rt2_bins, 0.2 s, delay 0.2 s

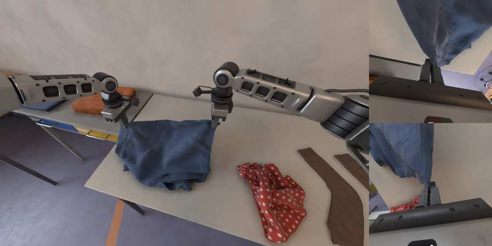R 482 -122 977, 1 0 -100, 99 -15 1, 4. L 519 271 931, 0 0 -100, -97 25 0, 5. Base. Head 0 46. Camera 121 0 1355, 70 0 -72, 0 -100 0

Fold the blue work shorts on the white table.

0 119 126 143 128 128 128 255 124 130 139 128 128 128 246 128 128 128 128 128
